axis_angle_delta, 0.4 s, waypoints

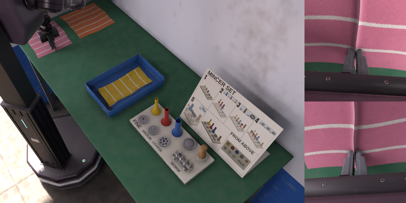R 351 88 14, 0 0 -100, 78 -62 0, 4. L 487 255 13, 0 0 -100, -78 62 0, 4. Base. Camera -783 -886 1267, 57 17 -80, 28 -96 -1

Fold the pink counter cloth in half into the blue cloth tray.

right position: 0.0 0.0 -0.3; rotation: -0.29 0.91 0.29 0.2; gripper: 0.0
left position: -0.1 0.0 -0.2; rotation: -0.31 0.95 -0.01 0.2; gripper: 0.0
base: 0.0 0.0 0.0
